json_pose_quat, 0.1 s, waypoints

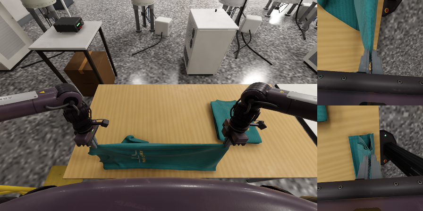R 323 -322 241, -26 0 -97, -97 0 26, 3. L 320 303 238, -27 0 -96, -96 -1 27, 3. Base. Head 0 54. Camera 128 0 832, 58 0 -81, 0 -100 0
{"right": {"position": [0.323, -0.322, 0.241], "rotation": [0.092, 0.701, -0.700, -0.095], "gripper": 0.003}, "left": {"position": [0.320, 0.303, 0.238], "rotation": [0.094, 0.705, -0.697, -0.097], "gripper": 0.003}, "base": [0.000, 0.000, 0.000], "head": [-0.001, 0.948]}

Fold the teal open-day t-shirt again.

{"right": {"position": [0.345, -0.322, 0.216], "rotation": [0.092, 0.702, -0.700, -0.094], "gripper": 0.000}, "left": {"position": [0.343, 0.304, 0.214], "rotation": [0.093, 0.705, -0.696, -0.096], "gripper": 0.000}, "head": [0.008, 0.949]}
